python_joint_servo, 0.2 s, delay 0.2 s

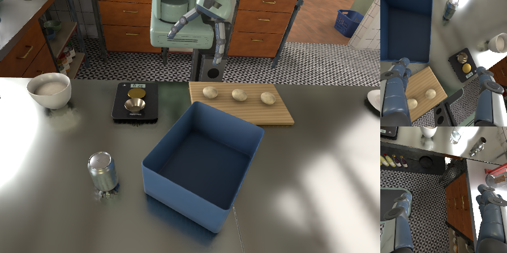R joints -2 114 38 36 -94 5, 528 -8 1222, 24 60 -76, 95 1 31, 126, tips 0 -75 146, 12 74 147, -12 74 147. L joints 105 114 110 25 -107 54, 13 686 1218, 36 19 -91, 82 -53 21, 126, tips 0 75 145, 12 -74 147, -12 -74 147. Torso joints 715. Camera 108 1278 1523, -13 -68 -72, -99 9 9
right.servo_j([-0.037, 1.983, 0.038, 0.632, -1.634, 0.081])
right.gripper.move(0.126)
right.move_thumb(0.000, -0.075, 0.146)
right.move_index(0.012, 0.074, 0.147)
right.move_middle(-0.012, 0.074, 0.147)
left.servo_j([1.830, 1.993, 0.110, 0.428, -1.861, 0.934])
left.gripper.move(0.126)
left.move_thumb(0.000, 0.075, 0.145)
left.move_index(0.012, -0.074, 0.147)
left.move_middle(-0.012, -0.074, 0.147)
torso.move(0.715)

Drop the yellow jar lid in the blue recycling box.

left.servo_j([1.694, 1.959, 0.069, 0.288, -1.849, 1.064])
left.gripper.move(0.097)
left.move_thumb(0.000, 0.058, 0.146)
left.move_index(0.012, -0.053, 0.147)
left.move_middle(-0.012, -0.053, 0.147)
